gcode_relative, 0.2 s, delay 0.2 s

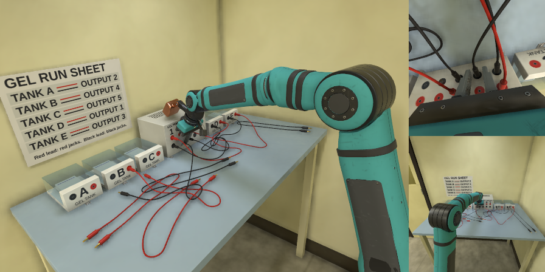R 839 -320 53, 48 -10 -87, 20 98 0, 26. Camera 259 506 505, 46 -80 -40, -88 -47 -7

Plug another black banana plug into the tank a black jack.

G91 G1 X-9.6 Y5.4 Z22.2
